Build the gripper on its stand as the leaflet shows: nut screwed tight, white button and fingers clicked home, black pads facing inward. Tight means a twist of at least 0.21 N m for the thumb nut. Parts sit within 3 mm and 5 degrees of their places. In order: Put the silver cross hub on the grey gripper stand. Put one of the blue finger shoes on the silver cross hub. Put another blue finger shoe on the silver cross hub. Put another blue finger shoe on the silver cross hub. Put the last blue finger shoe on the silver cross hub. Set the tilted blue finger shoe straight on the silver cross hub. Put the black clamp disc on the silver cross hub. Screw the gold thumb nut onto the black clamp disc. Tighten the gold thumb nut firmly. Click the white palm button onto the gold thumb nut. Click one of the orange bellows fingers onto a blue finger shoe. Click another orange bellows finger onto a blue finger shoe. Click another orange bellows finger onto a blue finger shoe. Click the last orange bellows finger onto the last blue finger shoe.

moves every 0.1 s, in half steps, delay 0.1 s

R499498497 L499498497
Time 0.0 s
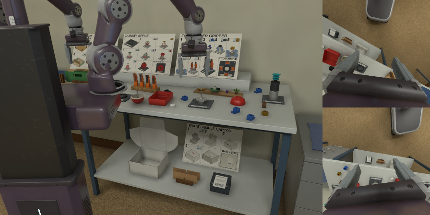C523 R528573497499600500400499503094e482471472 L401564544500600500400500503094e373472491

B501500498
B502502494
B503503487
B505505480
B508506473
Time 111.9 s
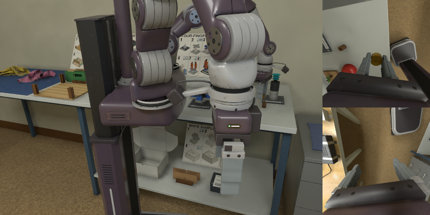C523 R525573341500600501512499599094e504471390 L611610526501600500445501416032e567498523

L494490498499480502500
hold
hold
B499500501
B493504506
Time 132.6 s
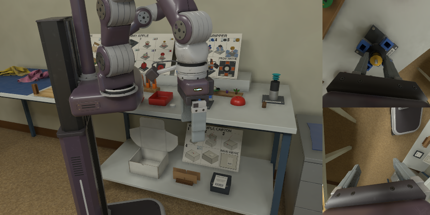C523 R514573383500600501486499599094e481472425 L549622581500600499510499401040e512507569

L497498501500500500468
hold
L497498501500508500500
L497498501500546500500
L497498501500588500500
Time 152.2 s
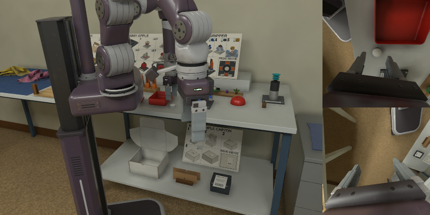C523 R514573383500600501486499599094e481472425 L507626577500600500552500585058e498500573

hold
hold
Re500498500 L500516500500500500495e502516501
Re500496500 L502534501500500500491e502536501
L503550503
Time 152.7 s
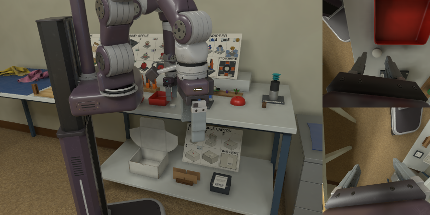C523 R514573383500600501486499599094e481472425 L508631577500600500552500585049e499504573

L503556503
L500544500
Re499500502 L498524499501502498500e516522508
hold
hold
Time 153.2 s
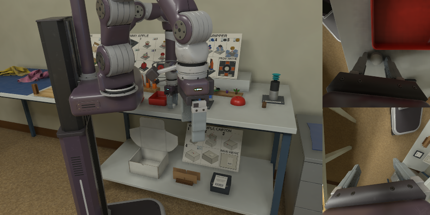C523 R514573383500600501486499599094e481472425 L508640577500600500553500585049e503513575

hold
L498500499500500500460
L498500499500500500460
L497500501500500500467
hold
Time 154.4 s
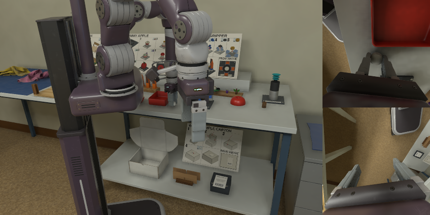C523 R514573383500600501486499599094e481472425 L512631578500600500551500586033e502505573

L591426512500494500500
L606434512499494502500
L613442515498492499500
L609456515498492499500
L599466512501494498500
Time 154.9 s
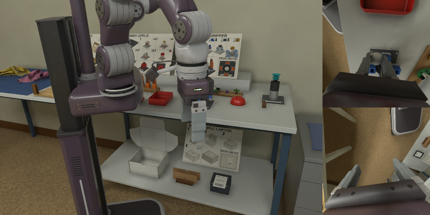C523 R514573383500600501486499599094e481472425 L537615580500600500546500589033e504499568

L567484508501496498500
L537498504
L514502503
hold
hold
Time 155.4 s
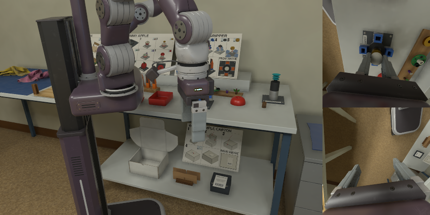C523 R514573383500600501486499599094e481472425 L550613581500600500544500590033e508502568

hold
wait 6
L499500502
L499502502
L497504501
L496508501
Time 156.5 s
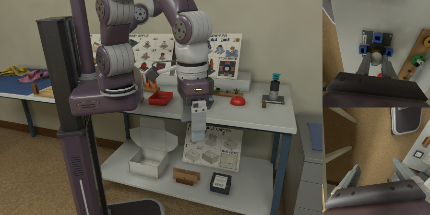C523 R514573383500600501486499599094e481472425 L550613582500600500544500590033e508503568

L496510499
L498510499
L499508502
L499508502
L497510501
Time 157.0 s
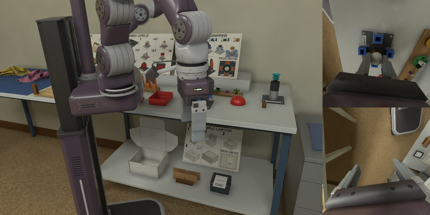C523 R514573383500600501486499599094e481472425 L550616582500600500544500590033e509505568

L498510499
L498510499
L497512501
L497516501
L497520501
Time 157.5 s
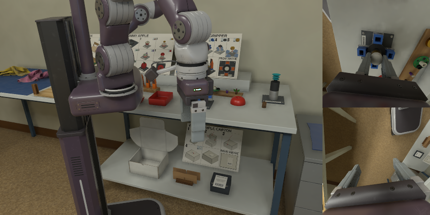C523 R514573383500600501486499599094e481472425 L550618581500600500544500590033e510506568

L499500502
hold
L497500501500500500500
hold
hold
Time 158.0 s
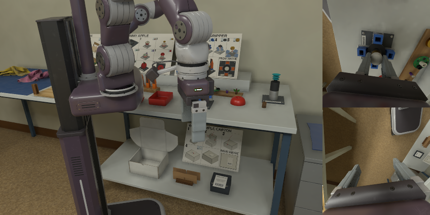C523 R514573383500600501486499599094e481472425 L550618581500600500544500590033e509505568

hold
L497496501
L497494501
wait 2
L497498501
hold
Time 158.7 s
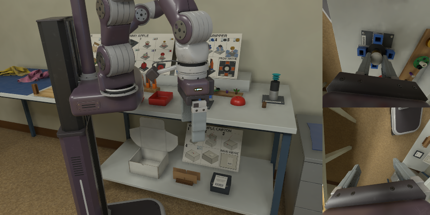C523 R514573383500600501486499599094e481472425 L550618581500600500544500590033e509505568

hold
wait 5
L497498501500500500511
L497496501
L497494501
hold
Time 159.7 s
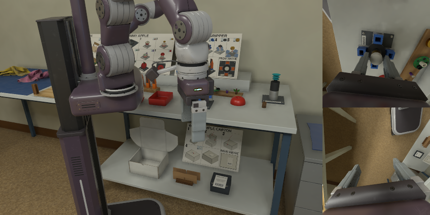C523 R514573383500600501486499599094e481472425 L550617582500600500544500590044e509505568

L497492501
L497476501500498500500
L491460508500494500500
L473446525500484500500
L449446546500470500500
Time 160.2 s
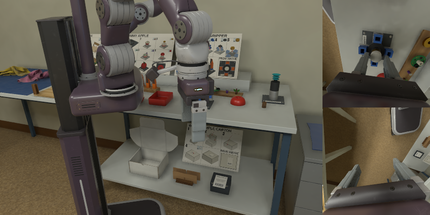C523 R514573383500600501486499599094e481472425 L548611583500600500541500591044e505499569

L426464570500454500500
L408484585499444502497
L402496591499440502500
L401498593499438502500
L400498591499438502500
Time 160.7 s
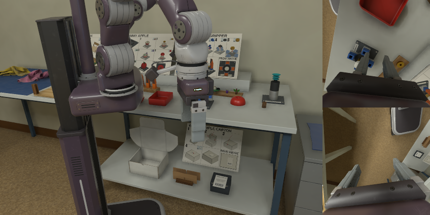C523 R514573383500600501486499599094e481472425 L525605605501600499491501600041e491492581

L399498593501438503500
L400498591501440503500
L400498591502440501497
L400498591502438501500
L400498591501438503500
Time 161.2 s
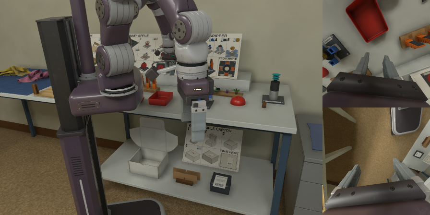C523 R514573383500600501486499599094e481472425 L502604627501600499444501583038e476491595

L405502588501442503500
L417506578501448503500
L440510554501464503500
L467510529501480503500
L485506512
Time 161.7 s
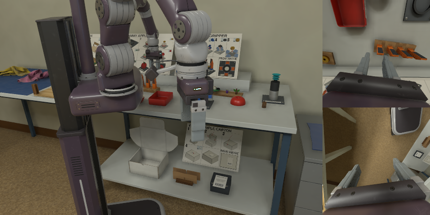C523 R514573383500600501486499599094e481472425 L482606646500600499413501550038e466496605

L494502504502496501500
hold
hold
hold
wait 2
L501498498
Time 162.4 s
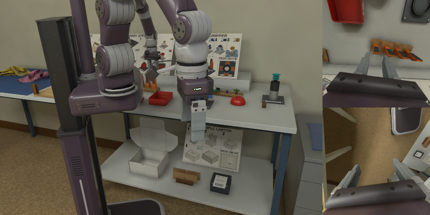C523 R514573383500600501486499599094e481472425 L481606647500600500413500549038e466496605

hold
hold
L498502499
L499514497
L501530498
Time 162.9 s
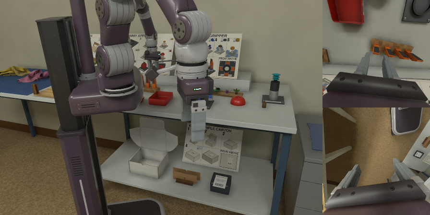C523 R514573383500600501486499599094e481472425 L481608647500600500413500549038e466497605

L501552498
L500566500
L500568500
L499560497
L499540497
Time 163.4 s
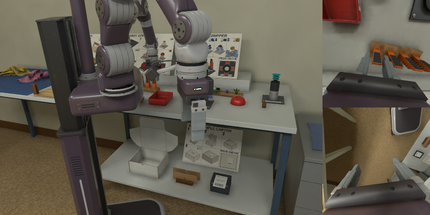C523 R514573383500600501486499599094e481472425 L481625647500600499413500549038e468508611

L498520499
hold
L500500500
hold
L498498499502500501462
L498498499
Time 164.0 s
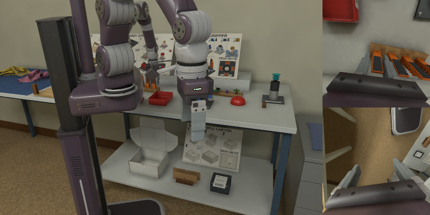C523 R514573383500600501486499599094e481472425 L481626647500600500413500548033e469511612

hold
hold
hold
hold
L500490500
L501474498
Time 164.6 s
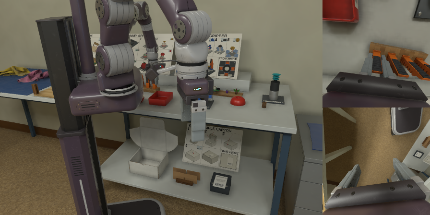C523 R514573383500600501486499599094e481472425 L481626647500600500413500548023e469510612

L501446498
L504422493498504499500
L522416478498514499500
L543422460498524499500
L567442438498534499500
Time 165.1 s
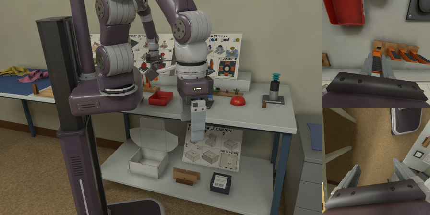C523 R514573383500600501486499599094e481472425 L486608643500600501418500557023e469496603

L585458423498544499500
L596472416500550500500
L596478414498552499500
L596482414498552499500
L596484414498552499500
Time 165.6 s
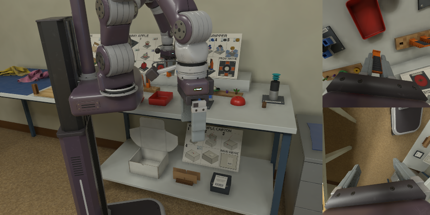C523 R514573383500600501486499599094e481472425 L513600619500600501453499589023e482489588

L596488414498550499500
L596488414496550499500
L596490416496550499500
L596490414498552499500
L596490414499552497500
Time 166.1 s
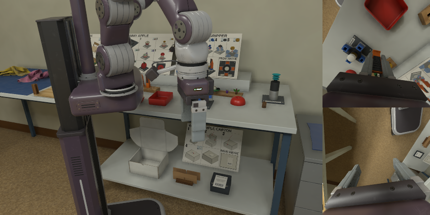C523 R514573383500600501486499599094e481472425 L536597599499600500493499600023e495490575

L596494414499552497500
L591508419499548497500
L582526426498544499500
L561544445498534499500
L539554465499522497500
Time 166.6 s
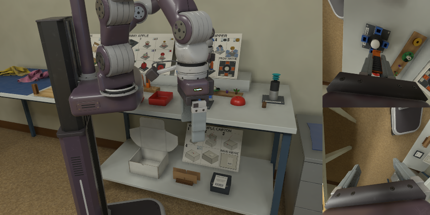C523 R514573383500600501486499599094e481472425 L558602579499600500534500594023e508500565

L518544483
L504526495
L497512501
hold
L497500501500502500500
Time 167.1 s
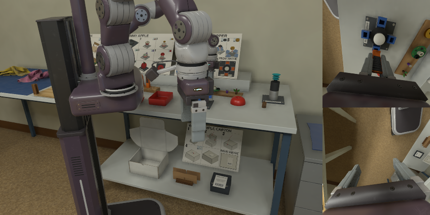C523 R514573383500600501486499599094e481472425 L560608577500600500538500593023e511504564

hold
hold
hold
hold
hold
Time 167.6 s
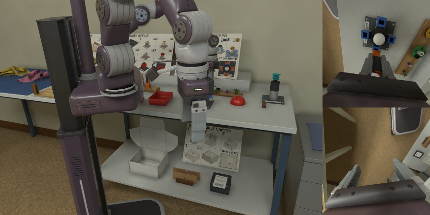C523 R514573383500600501486499599094e481472425 L561609577500600500538500592023e511504564

L497498503
hold
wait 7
L498498499500498500500
L498500499500496500500
L497502501500494500500
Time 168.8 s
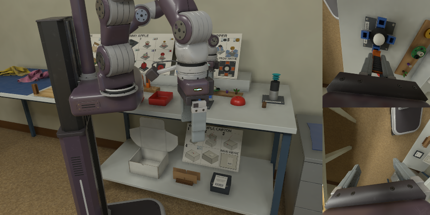C523 R514573383500600501486499599094e481472425 L560609577500600500537500593023e511504564

L497502501500490500500
L497504501500488500500
L496506499500490500500
L496508499500494500500
L497508501
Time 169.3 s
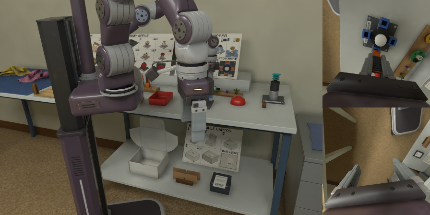C523 R514573383500600501486499599094e481472425 L560610577499600500529500596023e511506564

L499510502
L497510501
L497510501
L497510501
L497510501
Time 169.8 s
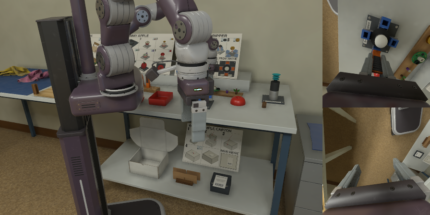C523 R514573383500600501486499599094e481472425 L560614577499600500529500596023e512508564

L497510501
L498508499
L498508499
L497510501
L497512501
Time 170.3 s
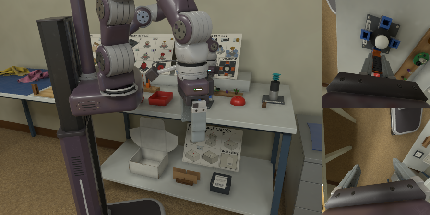C523 R514573383500600501486499599094e481472425 L560615577500600500529500596023e513509565

L497518501
L497522501
L501500503
L499500502500500500500
hold
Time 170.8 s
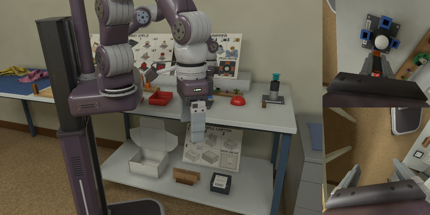C523 R514573383500600501486499599094e481472425 L560616577500600500529500596023e513509565

hold
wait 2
L497496501
L497494501
L497492501
hold
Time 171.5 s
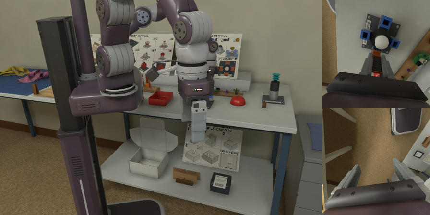C523 R514573383500600501486499599094e481472425 L560616577500600500529500596023e513509565

hold
L497498501
hold
hold
hold
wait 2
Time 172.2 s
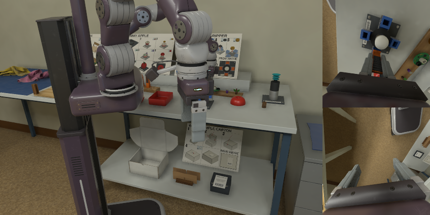C523 R514573383500600501486499599094e481472425 L560616577500600500529500596023e513509565

hold
hold
L497498501500500500513
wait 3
L498494499
L498476499
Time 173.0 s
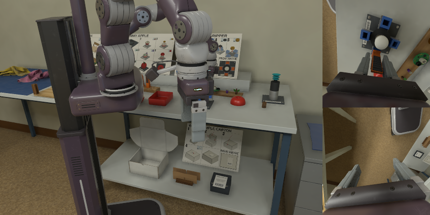C523 R514573383500600501486499599094e481472425 L560615577500600500529500596036e513509565

L497452501
L497422501
L494404504500498500500
L477408518500492500500
L457428534499486502500
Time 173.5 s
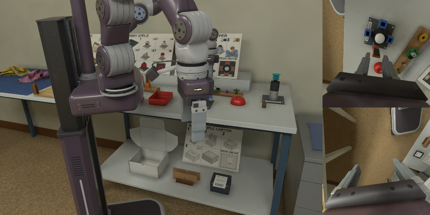C523 R514573383500600501486499599094e481472425 L558596578501600500527499596036e505496564

L429462554499476502500
L409488571499468502500
L398504577499466502500
L397508579499466502500
L395512579499466502500
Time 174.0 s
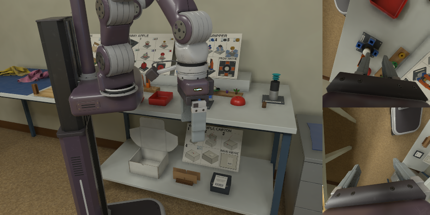C523 R514573383500600501486499599094e481472425 L536592596501600500500500600036e492487572

L395512579499464502500
L395514579501464503500
L395512579502464501500
L396512577502466501500
L396512577501466503500
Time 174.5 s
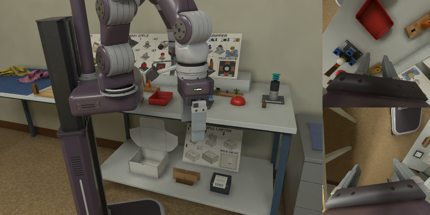C523 R514573383500600501486499599094e481472425 L510595617501600499469501595036e479485584

L395514579501464503500
L397514579501464503500
L398514577501466503500
L395514579501466503500
L395514579502464501500
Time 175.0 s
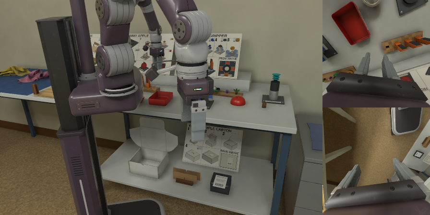C523 R514573383500600501486499599094e481472425 L481599640501600499438501578036e466489597

L395514579502464501500
L395512579501464503500
L398514577501466503500
L404518573501468503500
L413520564501470503500
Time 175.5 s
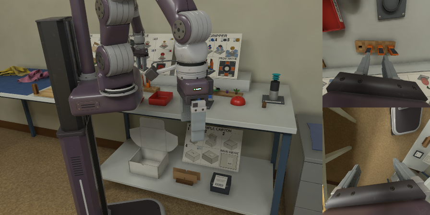C523 R514573383500600501486499599094e481472425 L455603660501600499417501555036e451498609

L441518543501480503500
L469514523502488501500
L486508510
hold
L498500499
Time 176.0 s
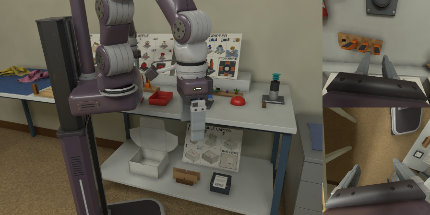C523 R514573383500600501486499599094e481472425 L449606665501600499413501549036e447503613

hold
L500500500
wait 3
L501498496
hold
hold
L500500500
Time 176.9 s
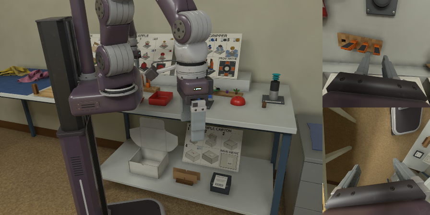C523 R514573383500600501486499599094e481472425 L449606665500600500413501549036e447503613

L502514501
L502530501502500501500
L502552501
L502566501
L501570498
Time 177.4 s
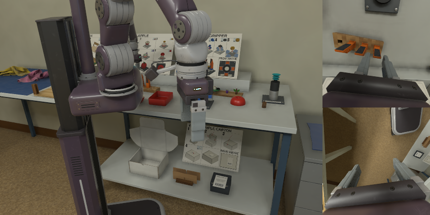C523 R514573383500600501486499599094e481472425 L449619665500600500413500549036e447510617

L501560498
L500540500
L501522498
hold
hold
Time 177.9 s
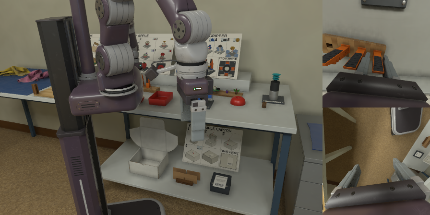C523 R514573383500600501486499599094e481472425 L449627665500600500413500549036e448517619

hold
L498498499500500500464
hold
hold
hold
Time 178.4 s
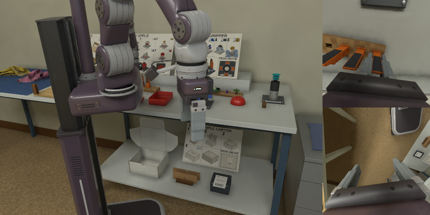C523 R514573383500600501486499599094e481472425 L449627665500600500413500549024e447517619

hold
hold
L501488498
L501474498
L501444498
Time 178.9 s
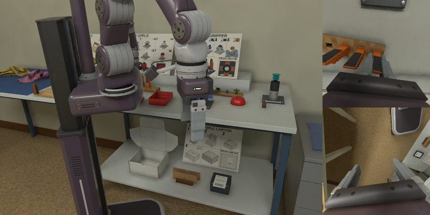C523 R514573383500600501486499599094e481472425 L449623665500600500413500549023e447515619

L501416498
L504394495500504500500
L510386489498510499500
L530396468497526501500
L553412448497546501500
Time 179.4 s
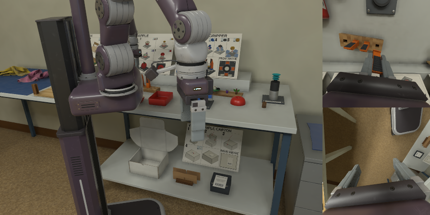C523 R514573383500600501486499599094e481472425 L454597661500600501420499560023e449497609

L572440429498564499500
L586466415498576499500
L592492409497582501500
L595508407497586501500
L595516407498586499500
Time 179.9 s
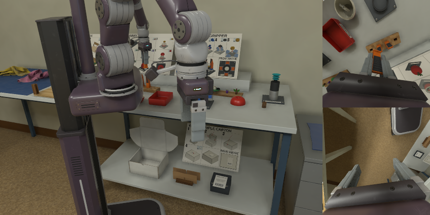C523 R514573383500600501486499599094e481472425 L474592641499600501472499596023e460485595

L595518407497586497500
L593518407496584499500
L595518407498584499500
L595520405499584497500
L595520407499586497500
